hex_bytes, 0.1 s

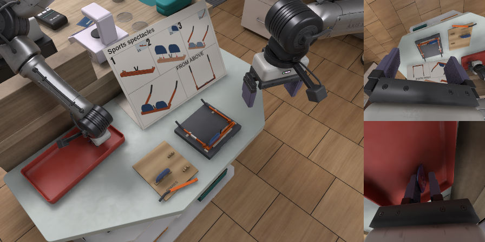R -311 773 520, -33 88 33, -62 -47 62, 20. L 185 467 422, 0 100 0, -96 0 -28, 94. Base. Camera 807, -2 80 60, 100 2 0

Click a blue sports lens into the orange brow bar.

7EC7CE73A8247F5809C83800800800800800800000800800800
